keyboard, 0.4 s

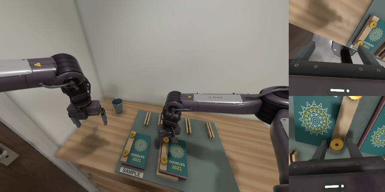R 124 557 327, 0 100 0, -99 0 -13, 51. L -243 395 314, 0 100 0, 99 0 11, 110. Base. Camera 659, 0 60 80, 100 0 0

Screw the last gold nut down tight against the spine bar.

R> d1 r14
